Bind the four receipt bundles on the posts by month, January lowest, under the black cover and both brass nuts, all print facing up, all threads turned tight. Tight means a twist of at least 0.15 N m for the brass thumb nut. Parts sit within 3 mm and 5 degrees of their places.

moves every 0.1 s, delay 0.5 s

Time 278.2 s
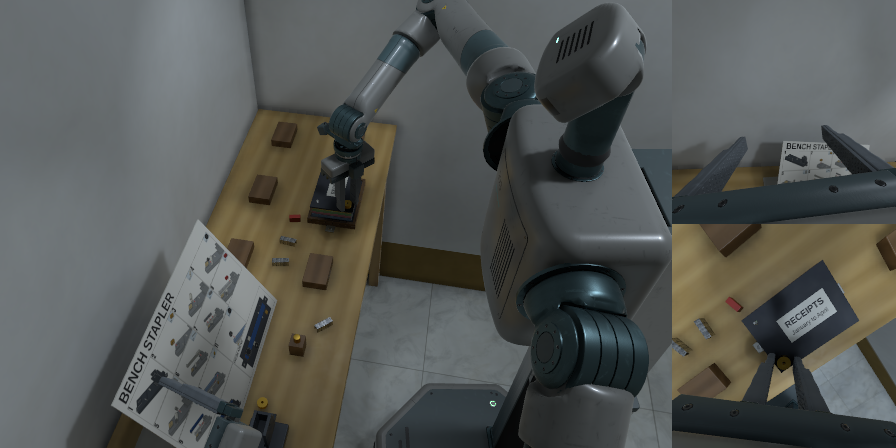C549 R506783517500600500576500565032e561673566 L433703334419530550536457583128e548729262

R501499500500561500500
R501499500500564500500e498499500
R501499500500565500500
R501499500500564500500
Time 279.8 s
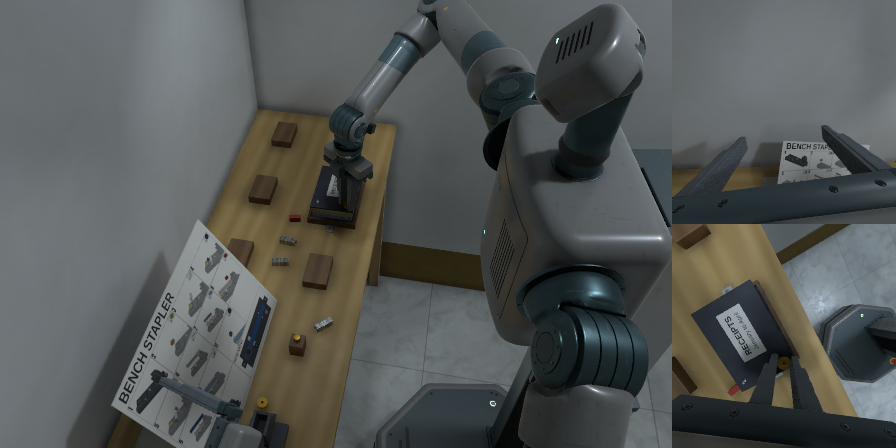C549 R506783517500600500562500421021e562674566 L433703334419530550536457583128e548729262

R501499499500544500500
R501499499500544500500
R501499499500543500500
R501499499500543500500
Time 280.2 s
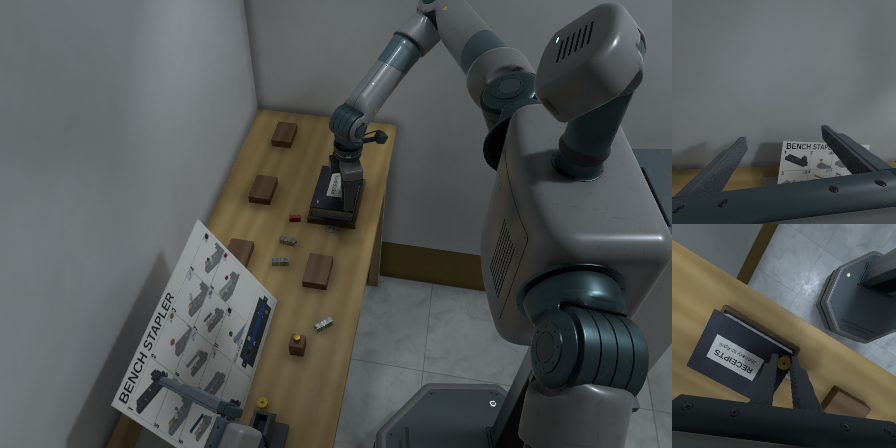C549 R506783517500600500514500401021e561673566 L433703334419530550536457583128e548729262

R501499499500542500500
R501499499500535500500
R501499499500496500500
hold
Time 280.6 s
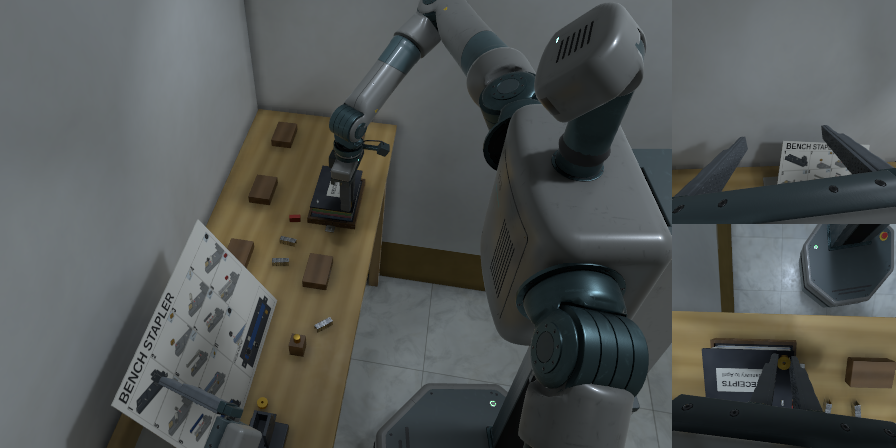C549 R506783517500600500464500407021e561674566 L433703334419530550535457583128e548729262

hold
hold
hold
R500499499500504500500
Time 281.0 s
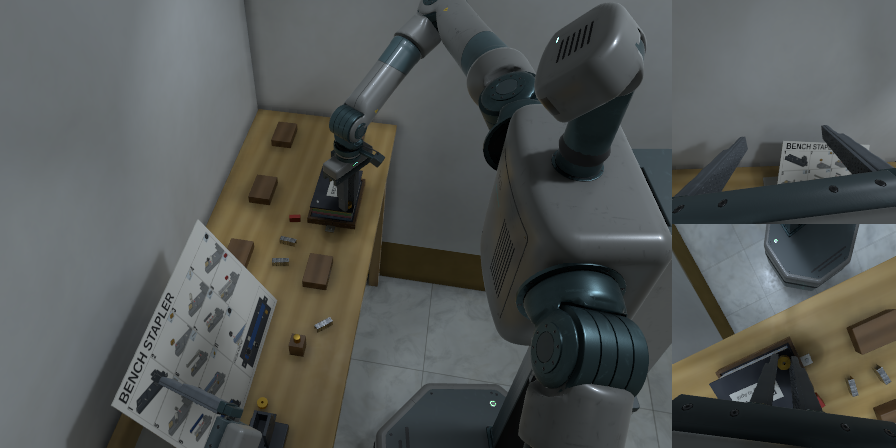C549 R506783517500600500428500431021e562674566 L433703334419530550535457583128e548729262

R500499499500510500500
R501499500500516500500
R501499500500518501500
R501499500500514501500
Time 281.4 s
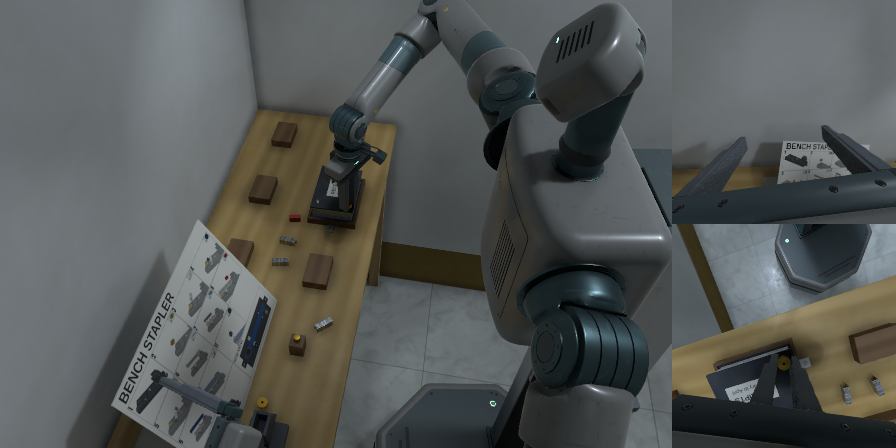C549 R506783517500600500440500420021e562674566 L433703334419530550536457583128e548729262

hold
hold
hold
hold
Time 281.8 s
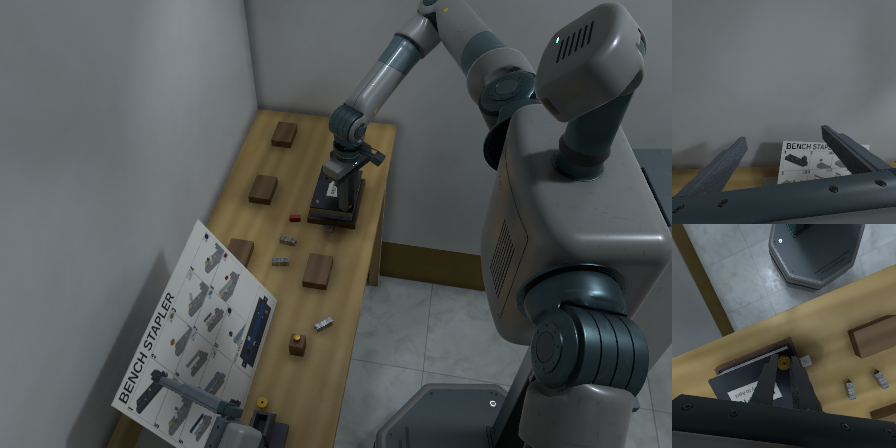C549 R506783517500600500432500427021e562675566 L433703334419530550535457583128e548729262

R501499499500501500500
R501499499500501500516
hold
hold
hold
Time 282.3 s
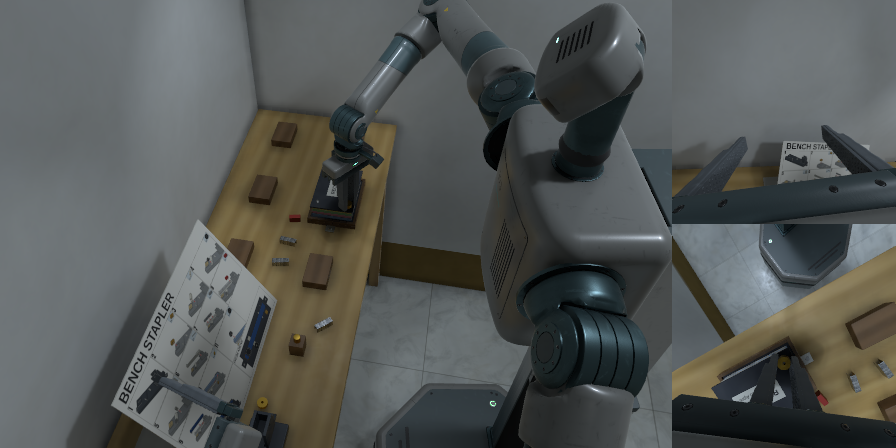C549 R506783517500600500426500433021e562675566 L433703334419530550535457583128e548729262

R500497500
R500486499
R497474496500497501500
R488470481502487505500
R477475465504475508500
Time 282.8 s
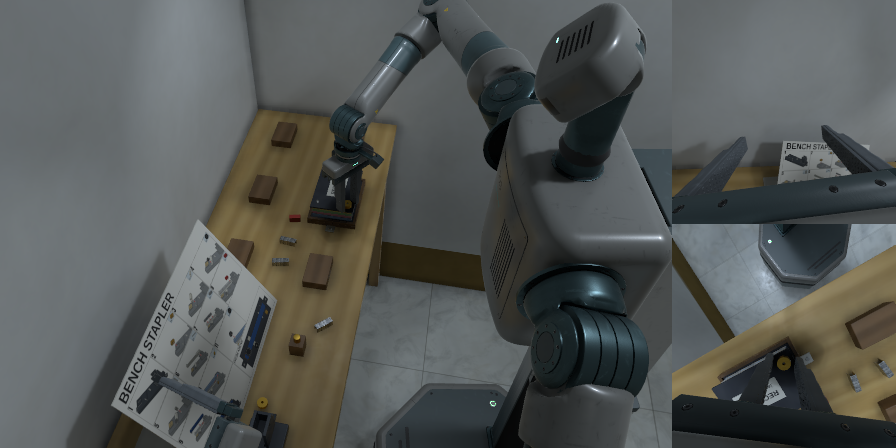C549 R506783517500600500425500434037e562675566 L433703334419530550536457583128e548729262

R466484451506465512500e458515489
R460492444508461513500e446519485
R460497441509459512500
R462498440510459511493
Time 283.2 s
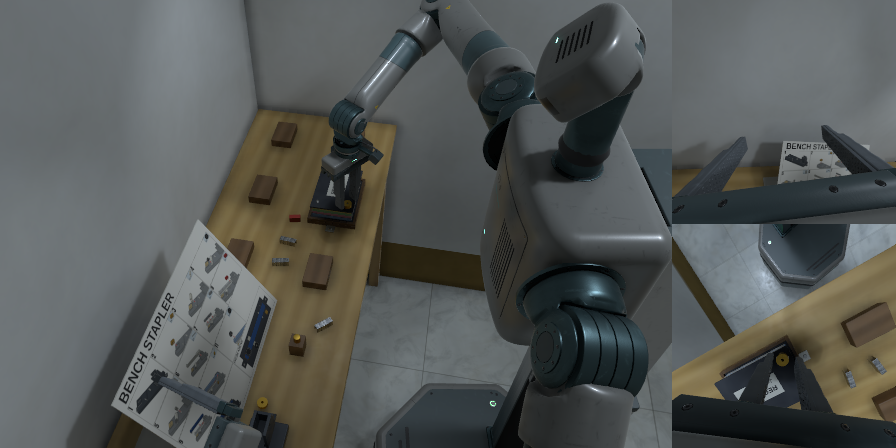C549 R505778516499600500426499432037e563673567 L433703334419530550536457583128e548729262

R466498438510458509500
R472498435509458507500
R477498433509458504500e438517463
R482499431508457502500e438511459
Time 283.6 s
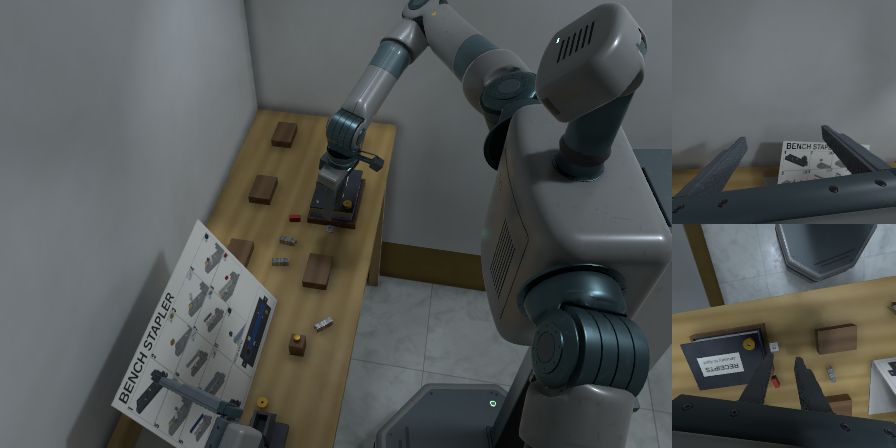C549 R494773501485599504458498409037e552677564 L433703334419530550535457583128e548729262

R485499430507457501500e440506456
R487499430507457501500e444506454
R488498430507458501500e446502452
R489499430507458501500e447498447
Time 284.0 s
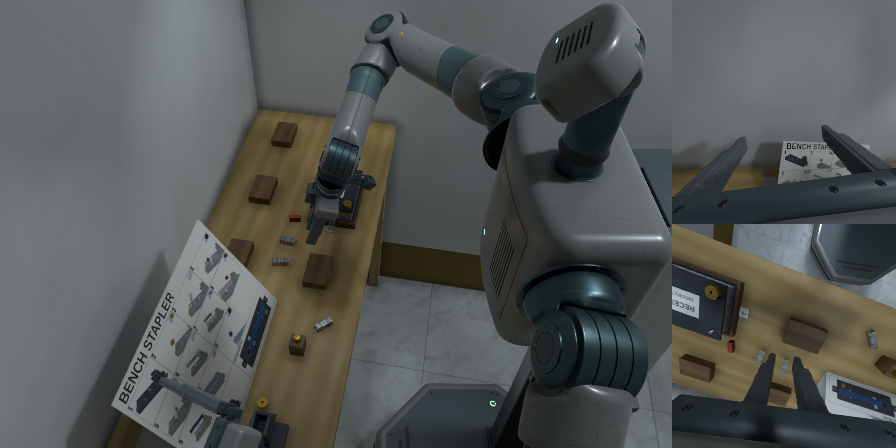C549 R482773479473596505506507400030e532685555 L433703334419530550535457583128e548729262

R488499430507458500500
R487499431508457500500
R485499432509457498500
R484499433510457496500e456482430
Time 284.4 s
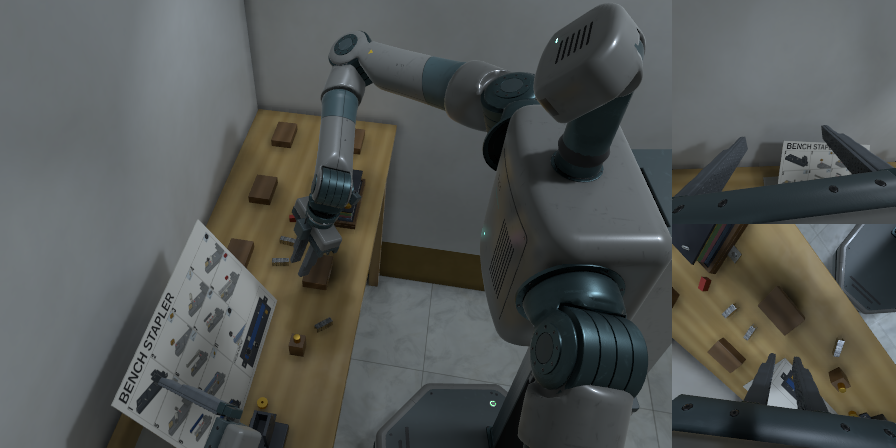C549 R477773456470596499553516417030e511688540 L433703334419530550535457583128e548729262

R483499434511458493500e459477427
R483499435511457491500e464475424
R482499436510457489500
R482500436509457489500
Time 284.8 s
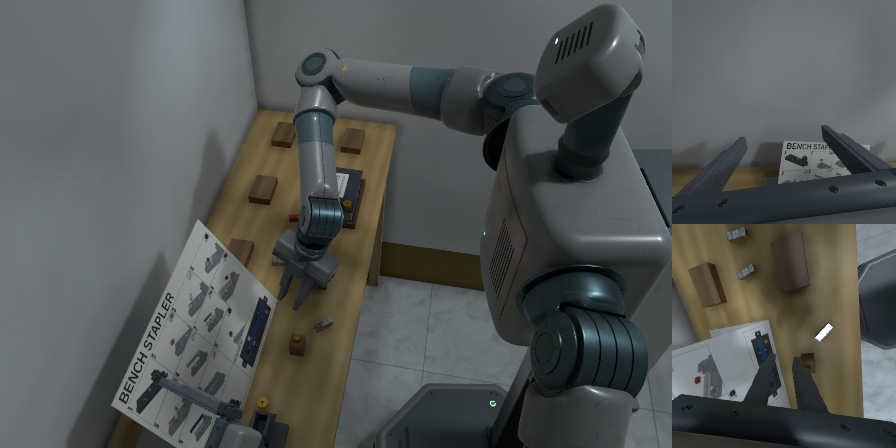C549 R473773432472596494586522454030e494687521 L433703334419530550535457583128e548729262

R483508440507459489500
R485517447505463490500
R490526464503474493500
R495528481501486496500
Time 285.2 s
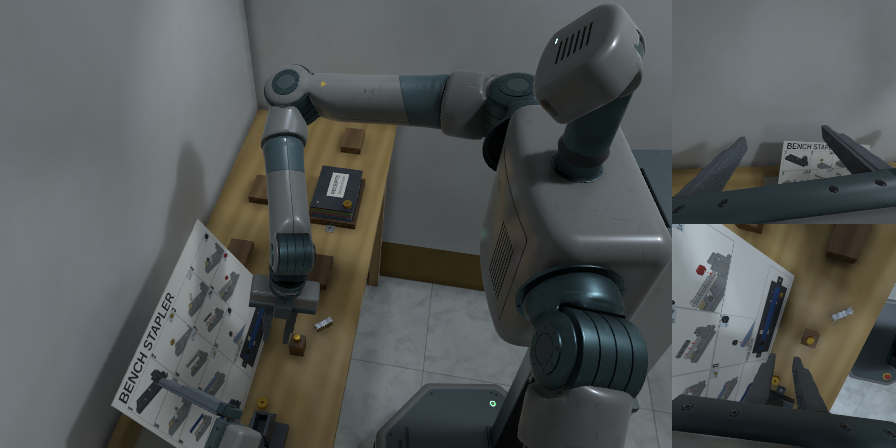C549 R467773409483598495598517505030e479681496 L433703334419530550535457583128e548729262

R499522494
hold
hold
hold
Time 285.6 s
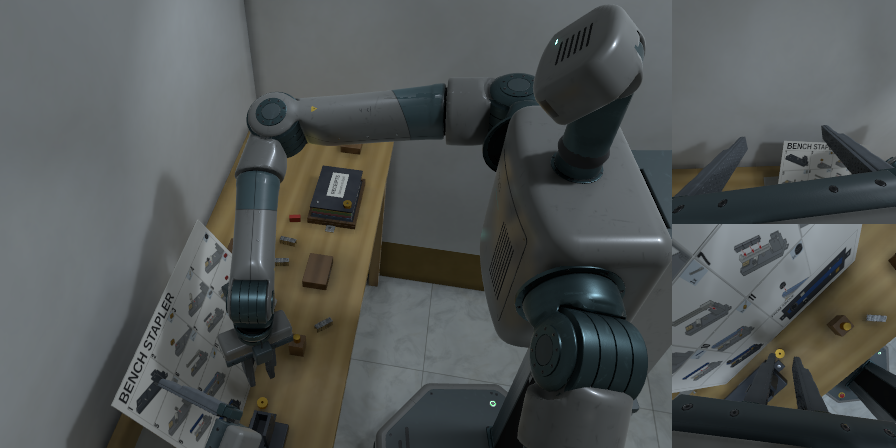C549 R461777389498600500587502549030e473678471 L433703334419530550535457583128e548729262

R501499501
hold
hold
hold
